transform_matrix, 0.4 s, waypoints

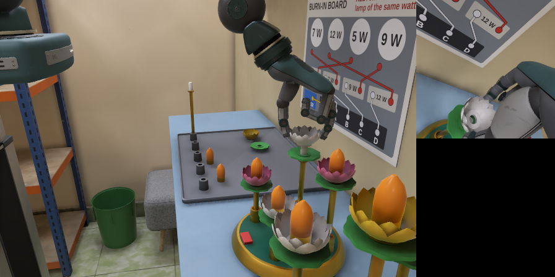R 614 -234 996, 0 0 -100, 91 -41 0, 31, tips 15 15 124, 15 77 125, 6 45 63. Base. Camera 371 -736 1193, 12 92 -36, 99 -15 -3
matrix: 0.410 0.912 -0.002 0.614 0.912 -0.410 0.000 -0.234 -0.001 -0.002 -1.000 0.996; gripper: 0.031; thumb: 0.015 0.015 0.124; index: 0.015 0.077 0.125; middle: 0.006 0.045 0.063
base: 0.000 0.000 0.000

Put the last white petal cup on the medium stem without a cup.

matrix: 0.409 0.913 -0.001 0.614 0.913 -0.409 0.001 -0.234 0.001 -0.001 -1.000 0.986; gripper: 0.016; thumb: 0.016 0.027 0.123; index: 0.016 0.067 0.124
